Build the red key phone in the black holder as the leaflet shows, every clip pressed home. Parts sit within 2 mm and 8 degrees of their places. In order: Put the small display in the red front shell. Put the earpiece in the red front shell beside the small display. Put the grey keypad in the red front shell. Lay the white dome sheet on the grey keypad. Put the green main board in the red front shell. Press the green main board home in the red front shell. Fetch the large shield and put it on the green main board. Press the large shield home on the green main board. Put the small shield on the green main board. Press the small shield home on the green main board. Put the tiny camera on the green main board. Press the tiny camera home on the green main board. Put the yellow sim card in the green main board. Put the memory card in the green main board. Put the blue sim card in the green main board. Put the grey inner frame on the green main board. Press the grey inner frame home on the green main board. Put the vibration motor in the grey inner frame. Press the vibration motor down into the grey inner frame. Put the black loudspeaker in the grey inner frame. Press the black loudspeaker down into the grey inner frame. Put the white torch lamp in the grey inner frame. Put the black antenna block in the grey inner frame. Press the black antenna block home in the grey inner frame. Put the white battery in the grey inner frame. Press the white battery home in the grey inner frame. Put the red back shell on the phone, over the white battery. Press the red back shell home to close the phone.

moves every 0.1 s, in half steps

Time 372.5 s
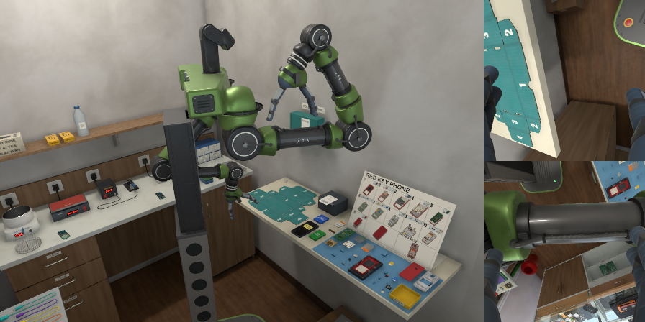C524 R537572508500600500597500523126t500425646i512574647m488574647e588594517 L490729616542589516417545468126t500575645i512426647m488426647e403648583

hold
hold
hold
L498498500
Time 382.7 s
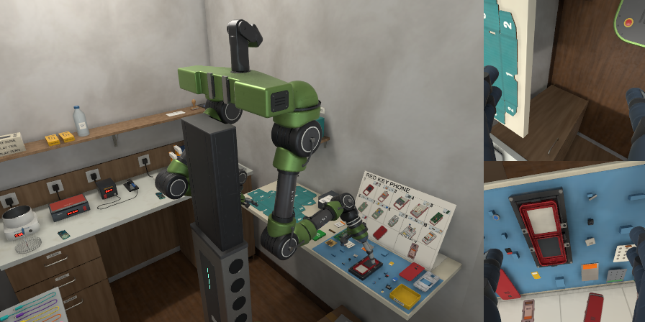C524 R609731529514598514445497583126t500425646i512574647m488574647e524678484 L492727601534589530434545440126t500575645i512426647m488426647e423646539

R490504467481492519500
R490504473485494517500
R493502480487496513500
R493502484489496511500
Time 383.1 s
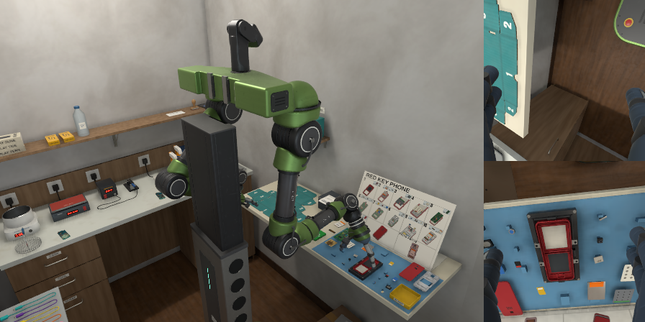C524 R607732524503600503441499581126t500425646i512574647m488574647e525678486 L492727601534589530434545440126t500575645i512426647m488426647e423646539

hold
R496500494
hold
hold
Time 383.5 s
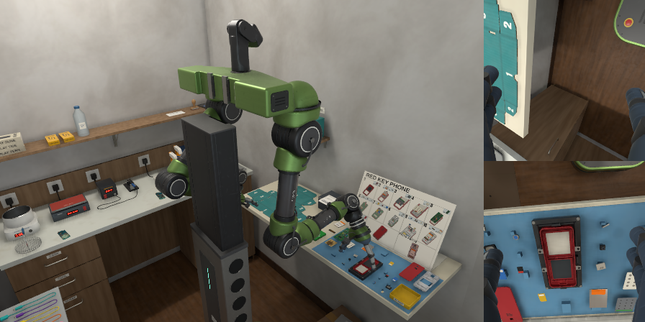C524 R607732522500600500440500580126t500425646i512574647m488574647e526679487 L492727601534589530434545440126t500575645i512426647m488426647e423646539

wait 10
R502500502500504500500t500501500i500499500m500499500
R508500508500524500500t500509500i500491500m500491500
R513500519500548500500t500512500i500488500m500488500
R518502527500566498500t500511500i500489500m500489500
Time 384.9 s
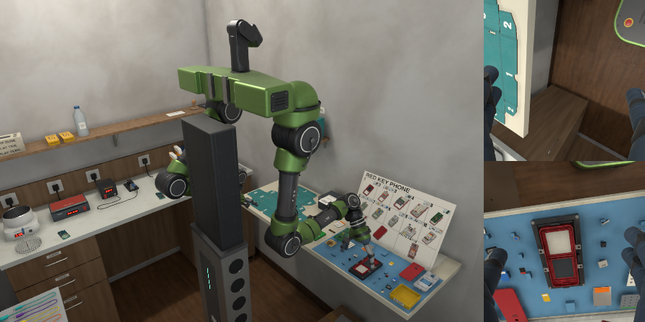C524 R607732523500600500448500585116t500432646i512566647m488566647e528679488 L492727601534589530434545440126t500575645i512426647m488426647e423646539

R520504531502576496500t500511499i500490499m500490499
R522504533509574488500t500511500i500489500m500489500
R522504535517572479500t500511500i500489500m500489500
R522504535526570473500t500512500i500488500m500488500
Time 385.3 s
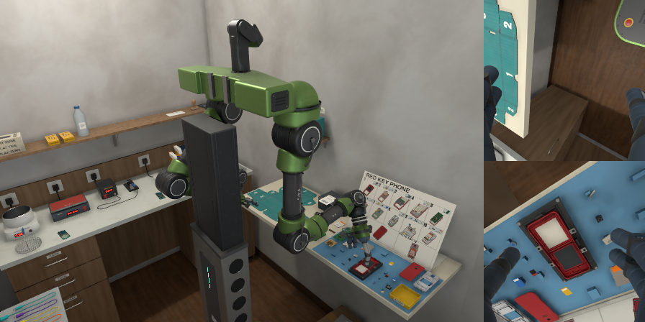C524 R611733528506600503484498599090t500446646i512553647m488553647e535680493 L492727601534589530434545440126t500575645i512426647m488426647e423646539

R520504533532568472500t500511497i500489497m500489497
R518504529535570476500t500511493i500489493m500489493
R518506527537570478500t500512487i500488487m500488487
R516506527537572484500t500512486i500488486m500488486
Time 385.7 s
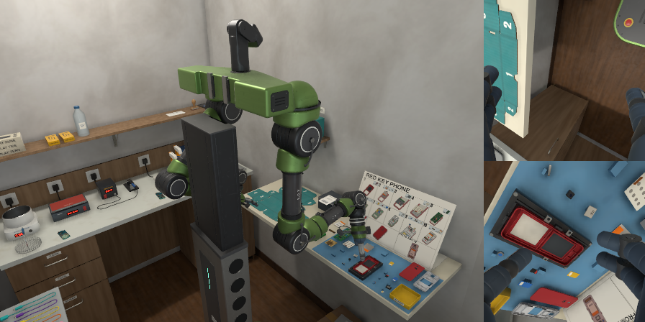C524 R614734533520597513514484598065t500458642i512540643m488540643e534680493 L492727601534589530434545440126t500575645i512426647m488426647e423646539

R516506527537572488500t500511490i500489490m500489490
R517506525534574494500t500502500i500499500m500499500
R515506525534574498500t500511496i500493498m500493498
R515506523534574504500t500502499i500496499m500496499
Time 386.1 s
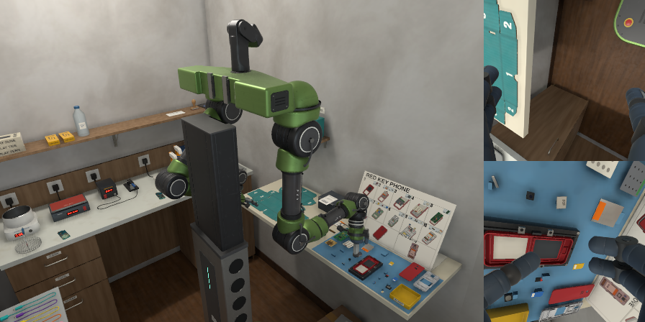C524 R617735538534592521551463578044t500469632i512530633m488530633e534680493 L492727601534589530434545440126t500575645i512426647m488426647e423646539

R515506523532574508500t500501498i500499498m500499498
R515506523529574512500t500503499i500497499m500497499
R517504523527576514500t500501500i500500499m500500499
R517504523525576517500t500501500i500499500m500499500
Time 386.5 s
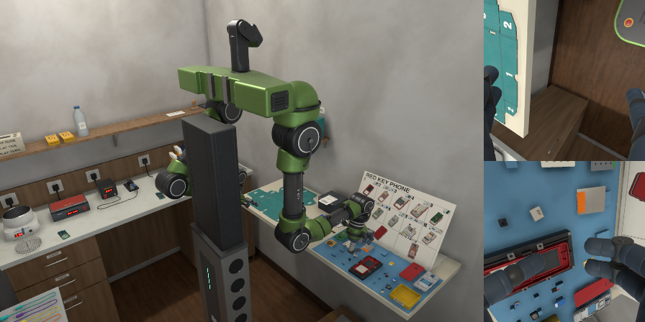C524 R619736541539590522577456545035t500474629i512526631m488526631e537680495 L492727601534589530434545440126t500575645i512426647m488426647e423646539

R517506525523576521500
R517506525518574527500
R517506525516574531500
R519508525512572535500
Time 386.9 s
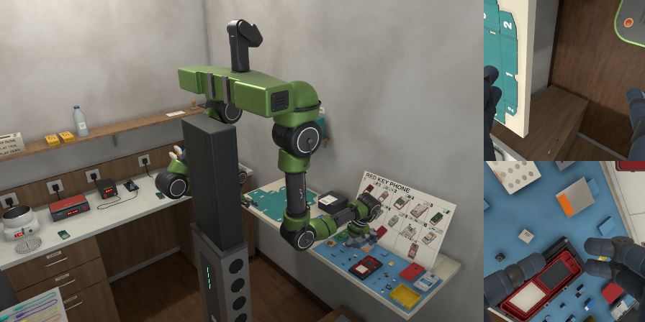C524 R622737545535592517593464507036t500473630i512526631m488526631e542680498 L492727601534589530434545440126t500575645i512426647m488426647e423646539

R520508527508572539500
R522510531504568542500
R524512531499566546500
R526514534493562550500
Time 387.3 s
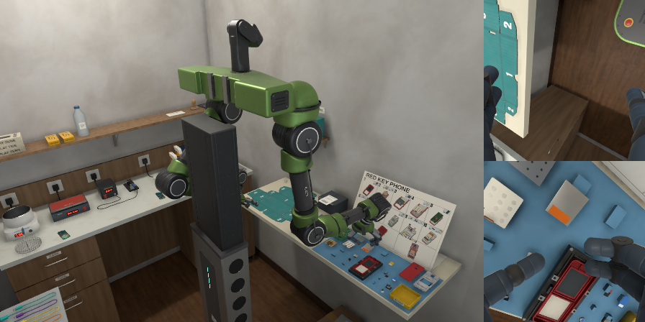C524 R625739549519598509594484471036t500473630i512526631m488526631e553679503 L492727601534589530434545440126t500575645i512426647m488426647e423646539

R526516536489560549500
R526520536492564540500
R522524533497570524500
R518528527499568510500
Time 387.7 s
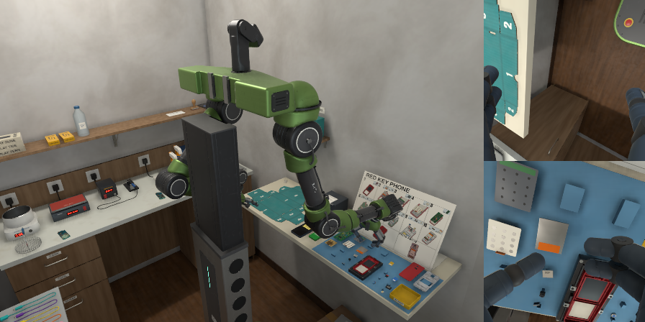C524 R628742555499600502581502441036t500473630i512526631m488526631e565675508 L492727601534589530434545440126t500575645i512426647m488426647e423646539

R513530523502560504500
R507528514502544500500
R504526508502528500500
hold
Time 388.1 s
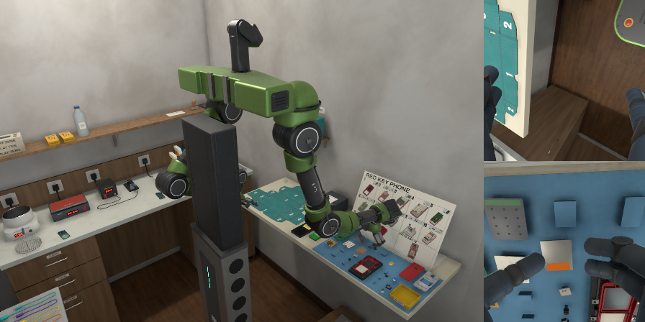C524 R630746558497600502562504422036t500473630i512526631m488526631e565676508 L492727601534589530434545440126t500575645i512426647m488426647e423646539

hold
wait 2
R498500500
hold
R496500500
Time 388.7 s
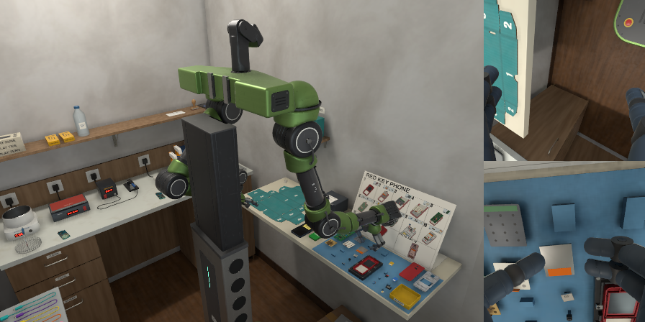C524 R630748558498600503560504420036t500473630i512526631m488526631e565676508 L492727601534589530434545440126t500575645i512426647m488426647e423646539

R482504499498496498500
R468510498498494498500
R468518498
R478522499500496500500
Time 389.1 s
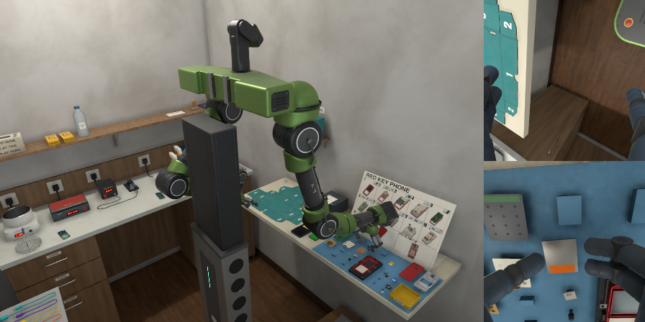C524 R627749558498600502562503422036t500473630i512526631m488526631e562676507 L492727601534589530434545440126t500575645i512426647m488426647e423646539

R488526499
R496526500
R498520500
R500514500
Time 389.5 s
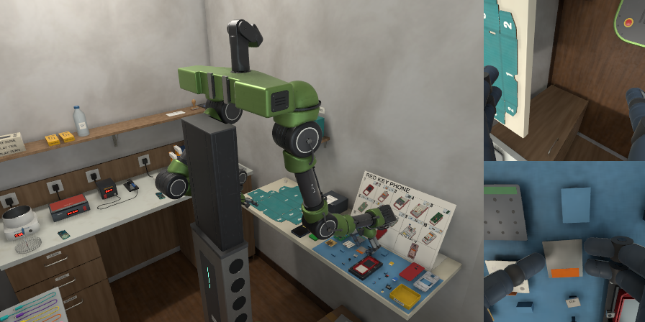C524 R626753558498600502563503422036t500473630i512526631m488526631e563676507 L492727601534589530434545440126t500575645i512426647m488426647e423646539

hold
hold
R498502500
Rt500505500i500495500m500495500
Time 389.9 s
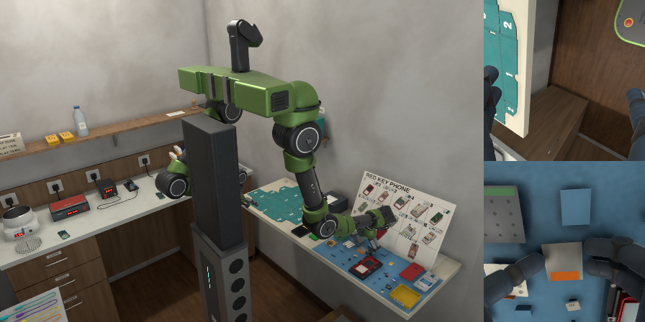C524 R626753558498600502563503422036t500473630i512526631m488526631e563676507 L492727601534589530434545440126t500575645i512426647m488426647e423646539

hold
Rt500505500i500495500m500495500
Rt500505500i500495500m500495500
Rt500505500i500501500m500501500
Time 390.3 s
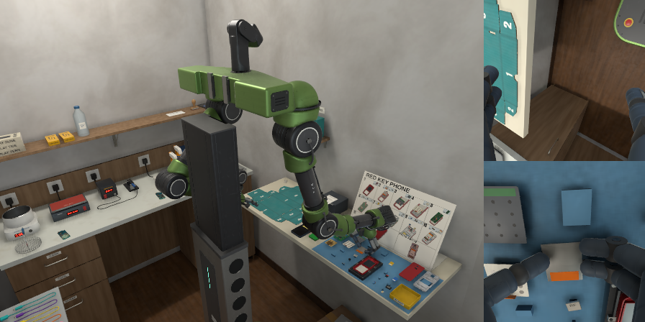C524 R626753558498600502563503422027t500478629i512522631m488522631e563676507 L492727601534589530434545440126t500575645i512426647m488426647e423646539

Rt500501499i500499499m500499499
Rt500503498i500497498m500497498
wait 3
R498498500
R498494500
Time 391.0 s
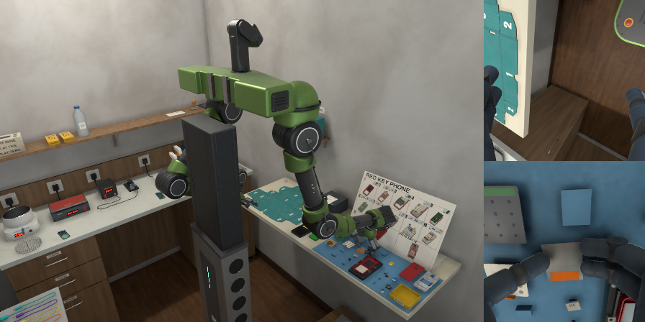C524 R626753558498600502563503422027t500478629i512522630m488522630e563676507 L492727601534589530434545440126t500575645i512426647m488426647e423646539

R498488500
R498482498
R499476488
R498470474500502500500
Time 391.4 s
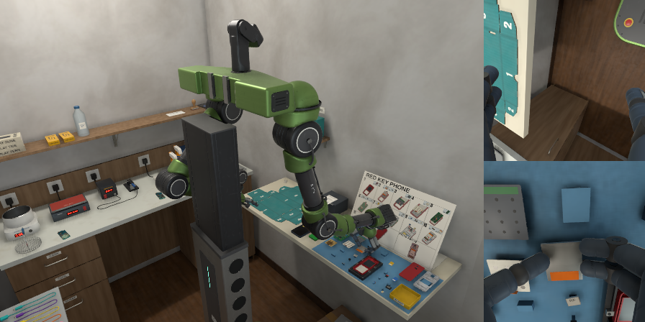C524 R626752557498600502563503422027t500478629i512522630m488522630e562677507 L492727601534589530434545440126t500575645i512426647m488426647e423646539

R497466446
R497466418500504500500
R496474398500506500500
R494482391
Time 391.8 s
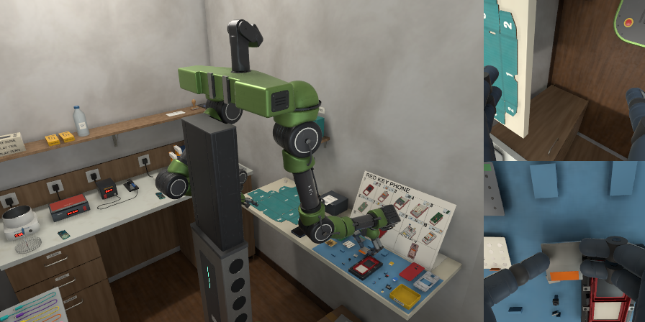C524 R626747550498600503562503421027t500478629i512522630m488522630e558678503 L492727601534589530434545440126t500575645i512426647m488426647e423646539

R494494403500506502500
R495500422
R497508448
R498510466498502500500
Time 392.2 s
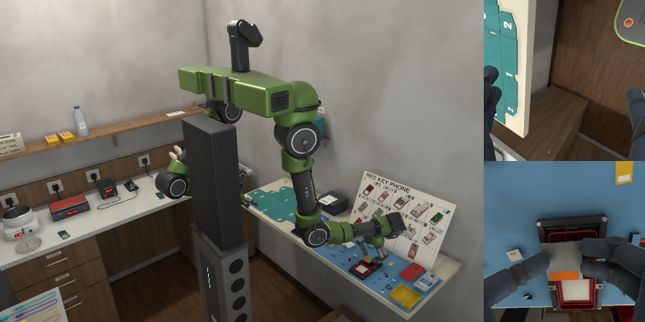C524 R625746534497600503559504420027t500478629i512522630m488522630e554679500 L492727601534589530434545440126t500575645i512426647m488426647e423646539

R499510482
R498506492
hold
hold
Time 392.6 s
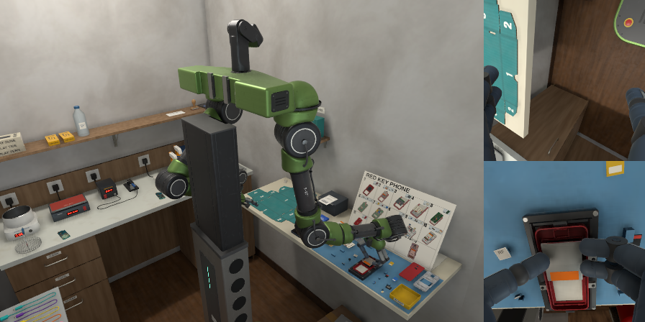C524 R625747532498600502559503419027t500478629i512522630m488522630e554679499 L492727601534589530434545440126t500575645i512426647m488426647e423646539

hold
R500500500
R500502500
hold
R500502500
hold
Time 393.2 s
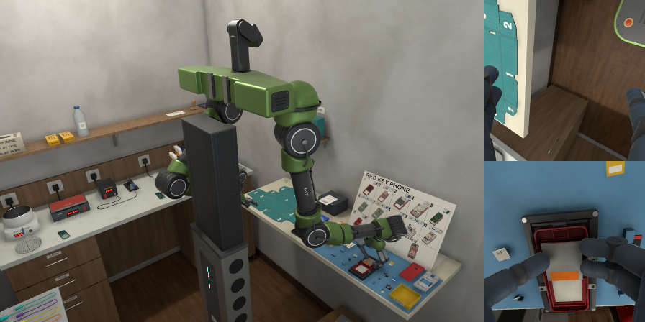C524 R625748532498600502559503419027t500478629i512522630m488522630e554679499 L492727601534589530434545440126t500575645i512426647m488426647e423646539

Ri500498500m500498500
Rt500501500i500499500m500499500
Rt500499500i500501500m500501500
R498500500t500497500i500502500m500502500
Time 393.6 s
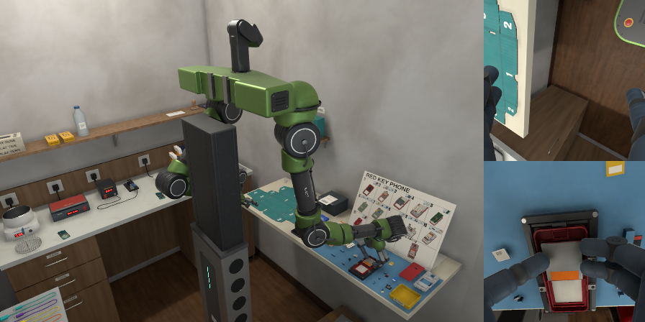C524 R625748532498600502559503419027t500477629i512522630m488522630e554679499 L492727601534589530434545440126t500575645i512426647m488426647e423646539

Ri500503500m500503500
hold
hold
Rt500499500
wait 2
R500494500
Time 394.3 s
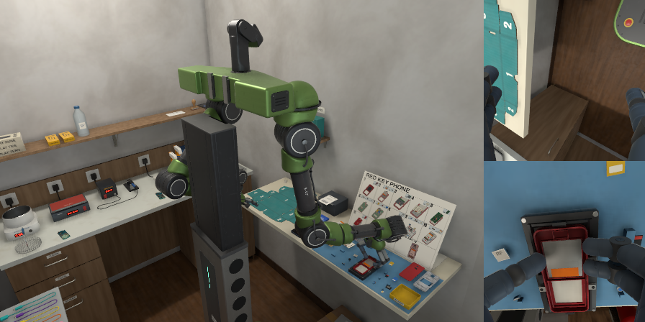C524 R625748532498600502559503419033t500474629i512525631m488525631e554679499 L492727601534589530434545440126t500575645i512426647m488426647e423646539

R498490500502494500500t500504500i500496500m500496500
R492486502502474500500t500512500i500488500m500488500
R484484503500450496500t500502499i500498499m500498499
R476484505501434484500t500502500i500498500m500498500
